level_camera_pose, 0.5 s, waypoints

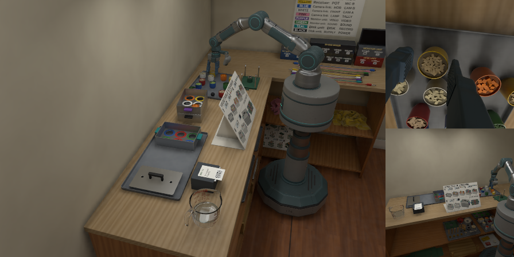R 141 1071 2252, 1 100 -1, 85 -1 -53, 58. Base. Camera 1116, -2 58 82, 100 3 0
R535768813501600499585499447058 B500500500

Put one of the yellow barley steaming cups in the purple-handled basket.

R535771813501600499585499447058
